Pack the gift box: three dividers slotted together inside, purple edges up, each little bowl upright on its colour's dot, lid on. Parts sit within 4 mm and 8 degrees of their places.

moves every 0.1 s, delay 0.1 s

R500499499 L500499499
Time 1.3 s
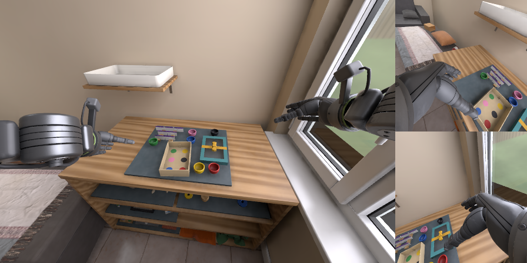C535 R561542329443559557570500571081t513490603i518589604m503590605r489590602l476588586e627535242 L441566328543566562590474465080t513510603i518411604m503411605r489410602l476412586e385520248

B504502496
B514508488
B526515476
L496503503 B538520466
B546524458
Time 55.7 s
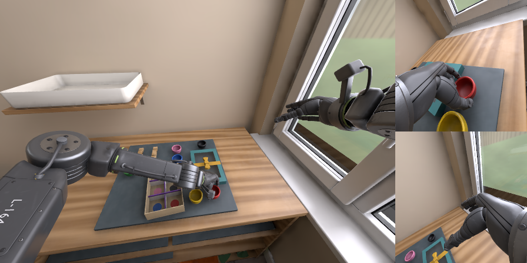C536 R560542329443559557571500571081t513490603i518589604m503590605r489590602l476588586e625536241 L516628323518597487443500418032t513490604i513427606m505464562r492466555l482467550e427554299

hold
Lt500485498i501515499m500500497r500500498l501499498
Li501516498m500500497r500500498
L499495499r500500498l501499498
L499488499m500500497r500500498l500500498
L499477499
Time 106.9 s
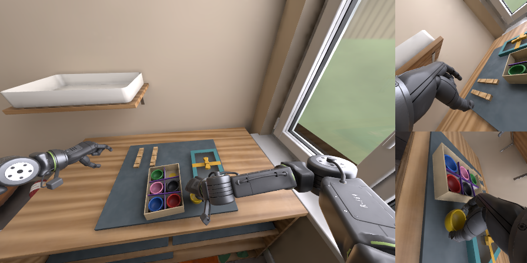C536 R499628319512597519415500553032t512508605i512570605m505537562r492534555l482533550e589577306 L411593336518588544458547422036t513494605i513428606m505463562r492466556l482467550e372556229

Rt501511499i502484498m500500497r500500497
Rt500514499
Rt500516498i501484498m500500497l501500498
R501498499t501517498i501485498r500500498
R501492499t501516498m500500497r500500498l501500498
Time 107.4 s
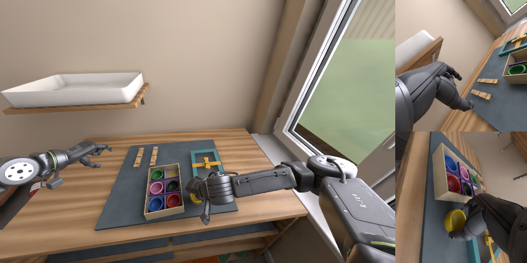C536 R499628319512597519415500553032t512508605i513567605m505537558r492534552l483533548e589577306 L411593336518588544458547422036t513494605i513428606m505463562r492466556l482467550e372556229

R501483499r500500498l500500498
R501472499
R500464500m500500498r499500498l500500498
R494464506e494478508
R486469513e487480511
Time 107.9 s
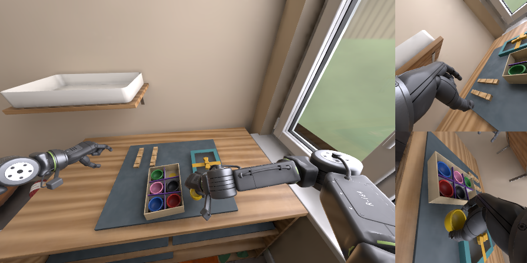C536 R499619320512597519415500553031t512508605i513568605m505537555r492534549l482533545e589573306 L411593336518588544458547423036t513494605i513428606m505463562r492466556l482467550e372556229

R475479524m500501498r500501498l500501499e474484515
R466488532
R460494538
R457497541
R456499542r500501499l500501499
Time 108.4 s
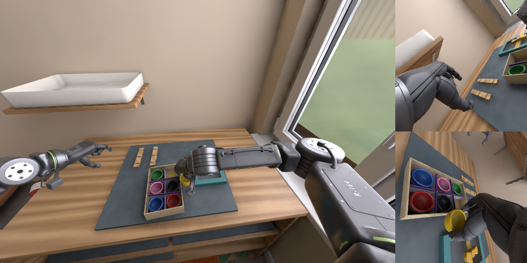C536 R487613331512597519415500553032t512508604i513568605m505538553r492535548l482534544e579567312 L411593336518588544458547422036t513494605i513428606m505463562r492466556l482467550e372556229

R457499540
R464499534
R473499526
R484502516
R493505507
